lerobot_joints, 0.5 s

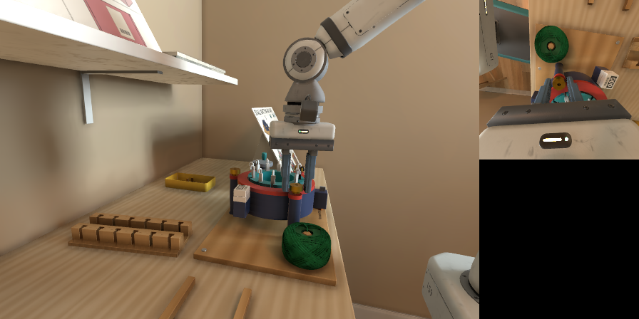R joints -1 2 126 0 52 72, 429 5 908, 0 0 -100, 94 33 0, 31. Torso joints 359. Base. Camera 362 482 1060, 36 -91 -22, -93 -37 3
{"j1.pos": -0.9, "j2.pos": 2.3, "j3.pos": 125.5, "j4.pos": -0.1, "j5.pos": 52.3, "j6.pos": 71.6, "grip.pos": 28, "t1.pos": 359.4, "forward.pos": 0.0, "left.pos": 0.0, "turn_left.pos": 0.0}

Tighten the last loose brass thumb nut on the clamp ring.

{"j1.pos": -0.9, "j2.pos": 2.2, "j3.pos": 125.6, "j4.pos": -0.1, "j5.pos": 52.2, "j6.pos": 1.9, "grip.pos": 28, "t1.pos": 359.4, "forward.pos": 0.0, "left.pos": 0.0, "turn_left.pos": 0.0}
